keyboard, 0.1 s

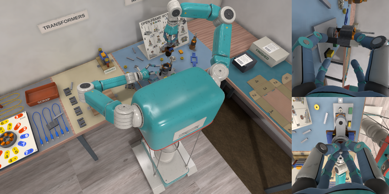R 154 823 935, 0 100 -1, -24 -1 -97, 0, tips 0 -7 122, 8 0 120, 0 7 122, -6 0 121. L 77 1058 887, 81 28 51, -20 -68 70, 68, tips 0 41 123, 40 0 124, 0 -40 123, -42 0 123. Base. Camera 1128, 1 84 54, 100 -1 0

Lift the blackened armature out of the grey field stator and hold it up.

R> x1 L> d1 r24 w1 i2 l3 z2
